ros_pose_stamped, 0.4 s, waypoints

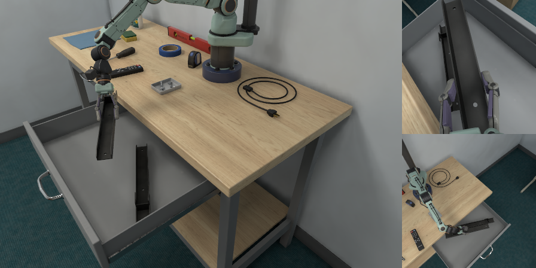R 423 -349 923, 59 17 -79, 28 -96 0, 41. Camera 1168 29 1435, -79 -8 -60, -10 100 -1
pose: {position: {x: 0.4228, y: -0.3489, z: 0.9229}, orientation: {x: -0.935, y: -0.134, z: -0.324, w: 0.046}}
gripper: {position: 0.0406}

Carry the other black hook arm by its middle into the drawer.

pose: {position: {x: 0.4160, y: -0.3605, z: 0.8086}, orientation: {x: -0.936, y: -0.129, z: -0.325, w: 0.043}}
gripper: {position: 0.0308}
